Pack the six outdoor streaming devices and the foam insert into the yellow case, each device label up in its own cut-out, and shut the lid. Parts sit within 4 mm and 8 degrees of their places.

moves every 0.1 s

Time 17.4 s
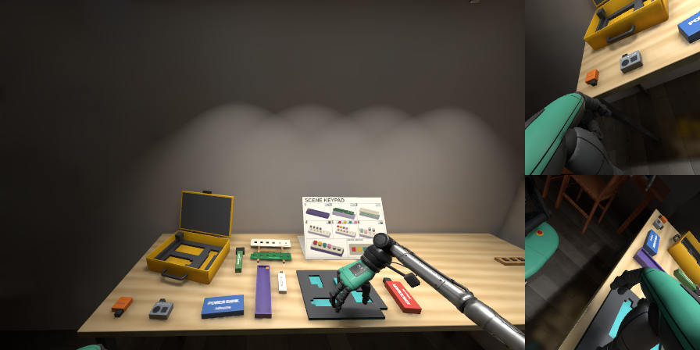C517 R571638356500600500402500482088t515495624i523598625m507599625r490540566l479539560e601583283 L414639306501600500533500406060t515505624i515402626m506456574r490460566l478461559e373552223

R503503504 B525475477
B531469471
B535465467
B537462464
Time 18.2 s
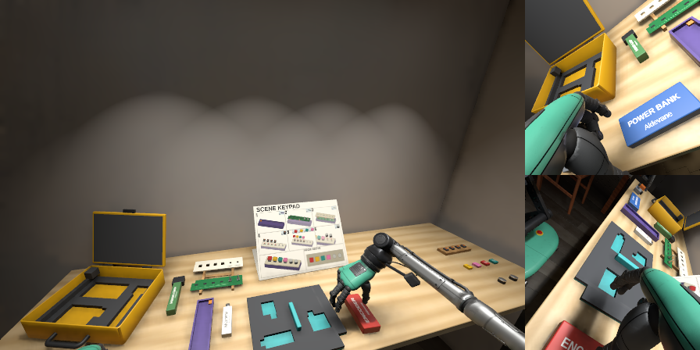C518 R571639355500600500402500483088t515495624i523598625m507599625r490540566l479539560e599583281 L413639306500600499533499406060t515505624i515402626m506456574r490460566l478461559e371552220

B525475476
B518482482
B511490490
hold
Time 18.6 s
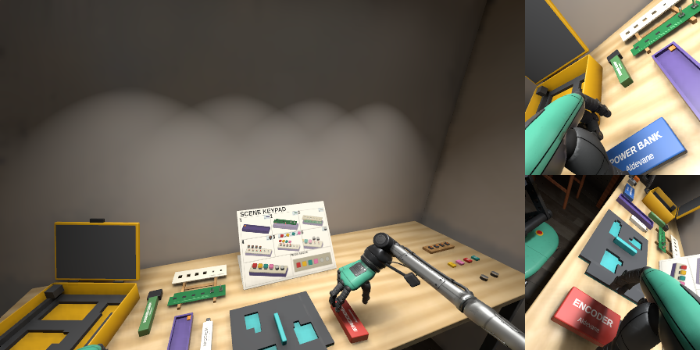C518 R571639355500600499402499483088t515495624i523598625m507599625r490540566l479539560e600583281 L413639306500600499533499406060t515505624i515402626m506456574r490460566l478461559e371552223

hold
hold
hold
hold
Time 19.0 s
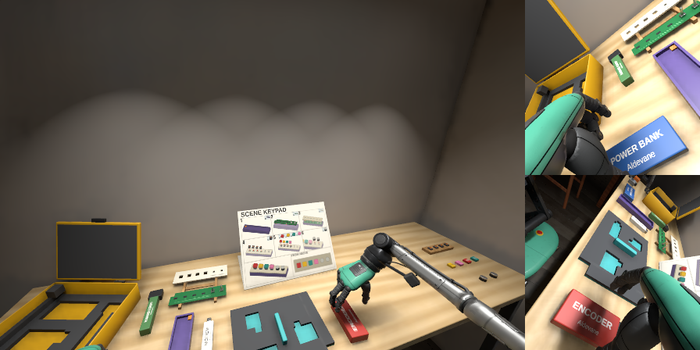C517 R571639356500600500402500482088t515495624i523598625m507599625r490540566l479539560e601583282 L413639306501600500533500406060t515505624i515402626m506456574r490460566l478461559e372552224

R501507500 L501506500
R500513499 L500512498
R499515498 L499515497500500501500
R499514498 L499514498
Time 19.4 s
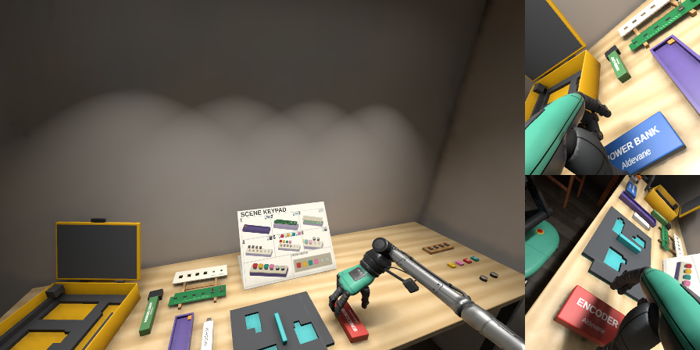C518 R571644356500600500402500483088t515495624i523598625m507599625r490540566l479539560e600584282 L413644305500600499533500406060t515505624i515402626m506456574r490460566l478461559e373554225

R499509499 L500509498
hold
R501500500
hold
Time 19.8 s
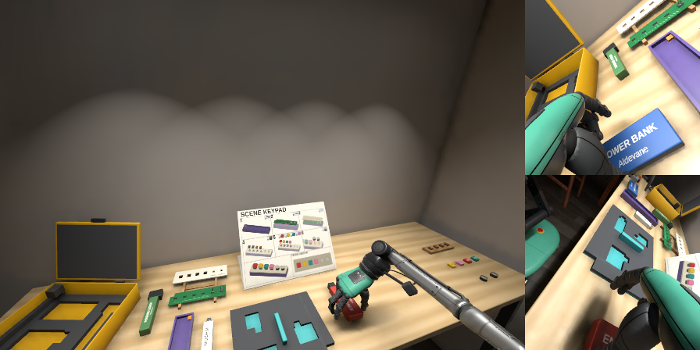C518 R571646355500600500402500483088t515495624i523598625m507599625r490540566l479539560e600585282 L413646305500600499533500406060t515505624i515402626m506456574r490460566l478461559e373555226

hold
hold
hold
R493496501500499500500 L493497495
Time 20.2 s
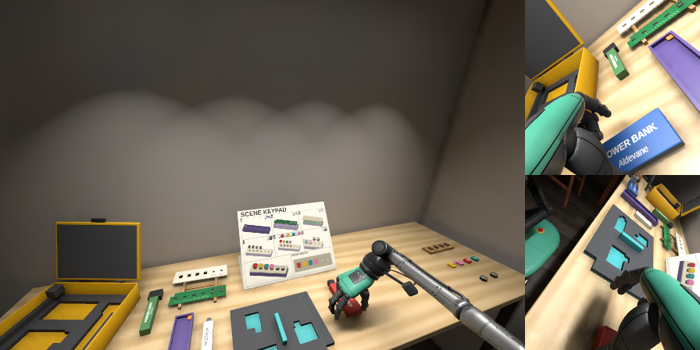C518 R571645355500600500402500483088t515495624i523598625m507599625r490540566l479539560e600585282 L413646305500600499533500406060t515505624i515402626m506456574r490460566l478461559e373555226

R487492502500498500500 L485493489
R483489503500497500500 L474489482
R484489503 L467486477
R490493501 L470488479
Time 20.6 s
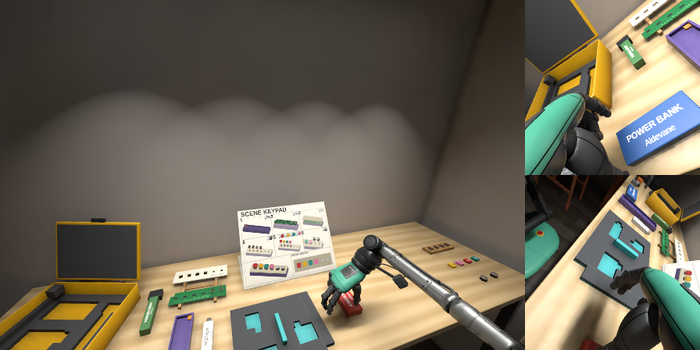C518 R564642357500600500402500479088t515495624i523598625m507599625r490540566l479539560e598585284 L402641297500600500533500406060t515505624i515402626m506456574r490460566l478461559e372553211

L480491485
L491495493
hold
R500500501 L500500501
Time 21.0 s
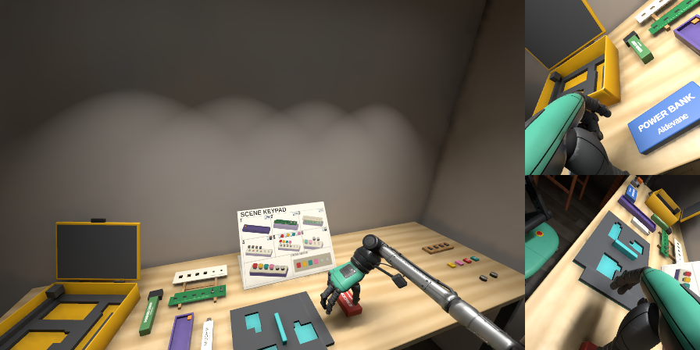C518 R564641356500600500402500480088t515495624i523598625m507599625r490540566l479539560e598585284 L398639294500600500533500406060t515505624i515402626m506456574r490460566l478461559e372552203

hold
hold
hold
B503497500
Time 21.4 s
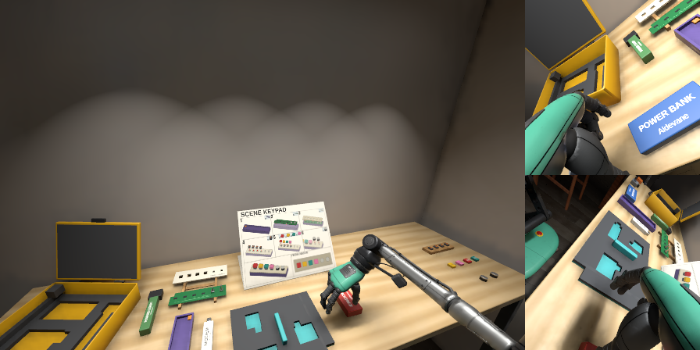C517 R564641357500600500402500480088t515495624i523598625m507599625r490540566l479539560e598585284 L398639295500600500533500406060t515505624i515402626m506456574r490460566l478461559e372552203

B511488501
R501501502500499500500 B520476501
B526468502
B528467502
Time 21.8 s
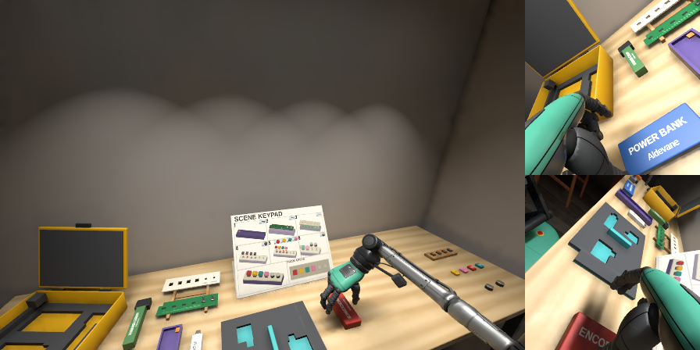C518 R564641357500600500402500479088t515495624i523598625m507599625r490540566l479539560e596585282 L398639294500600500533500406060t515505624i515402626m506456574r490460566l478461559e371552201

R502502501 B523473502
B513485501
hold
hold
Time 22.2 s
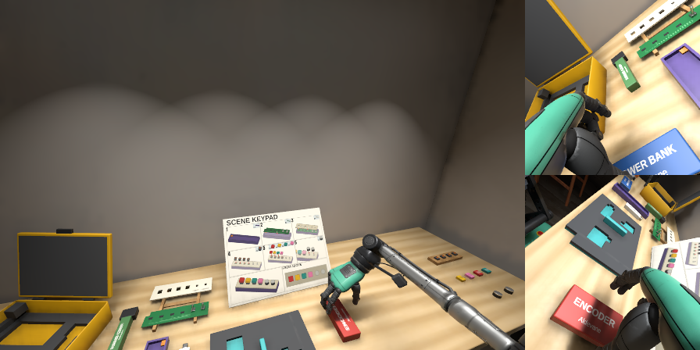C518 R564642356500600500402500479088t515495624i523598625m507599625r490540566l479539560e598585284 L398639294499600500533500406060t515505624i515402626m506456574r490460566l478461559e372552203

hold
hold
hold
hold
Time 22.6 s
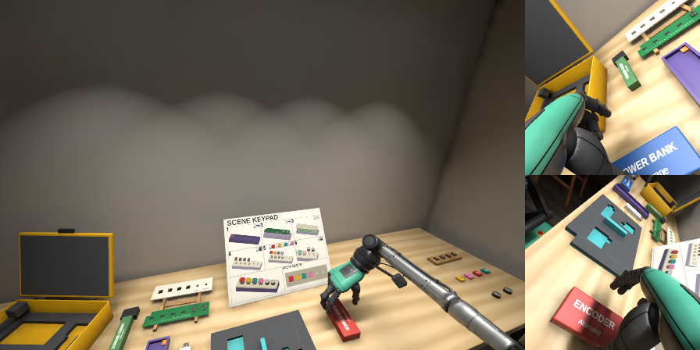C518 R564642356500600500402500479088t515495624i523598625m507599625r490540566l479539560e597585283 L398639294499600500533500406060t515505624i515402626m506456574r490460566l478461559e371552202

hold
hold
hold
hold
